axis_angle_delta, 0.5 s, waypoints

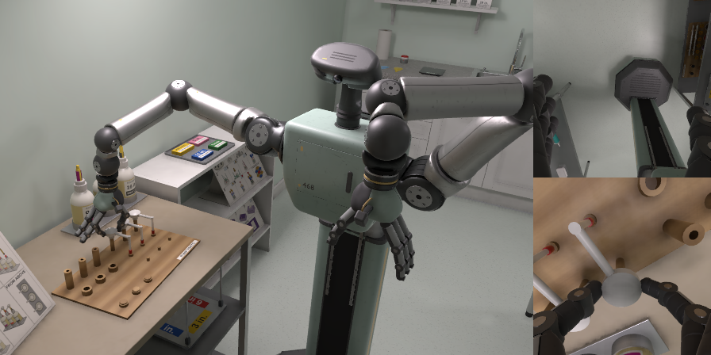R 353 -639 88, 4 -1 -100, 97 -25 4, 35, tips 0 -28 145, 23 99 132, 0 25 146, -23 97 134. L 425 233 420, 0 0 -100, 0 -100 0, 126, tips 0 76 145, 23 -74 147, 0 -74 147, -23 -74 147. Base. Camera 1174 481 940, -75 -49 -44, -56 82 5

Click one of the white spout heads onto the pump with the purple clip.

right position: -0.1 -0.3 2.7; rotation: -0.25 -0.34 -0.91 0.6; gripper: 1.8; thumb: 0.0 2.2 -0.8; index: 0.0 -1.1 0.8; middle: 0.0 -3.3 -1.4; ring: 0.0 -0.7 0.5
left position: 0.0 0.0 0.0; rotation: -0.68 -0.68 0.28 0.1
base: 0.0 0.0 0.0
